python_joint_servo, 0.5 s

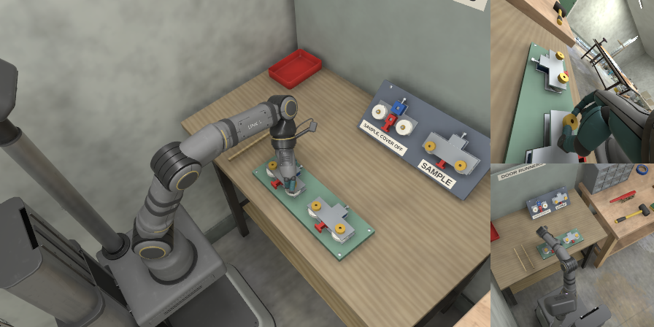R joints 29 25 34 86 -39 101 139, 434 -112 41, 0 -1 -100, -66 -75 0, 11, tips 15 23 90, 15 55 92, 6 38 53. Torso joints 387. Base. Camera 102 -608 891, 25 59 -77, 80 -57 -17
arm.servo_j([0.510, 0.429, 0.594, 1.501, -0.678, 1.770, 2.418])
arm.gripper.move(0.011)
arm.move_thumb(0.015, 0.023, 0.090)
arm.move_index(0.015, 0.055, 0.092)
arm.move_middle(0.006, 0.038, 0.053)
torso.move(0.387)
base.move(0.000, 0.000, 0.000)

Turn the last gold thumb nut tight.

arm.servo_j([0.645, 0.107, 0.656, 1.874, -0.752, 1.261, 1.808])
arm.gripper.move(0.016)
arm.move_thumb(0.014, 0.019, 0.090)
arm.move_index(0.014, 0.059, 0.092)
arm.move_middle(0.006, 0.037, 0.054)
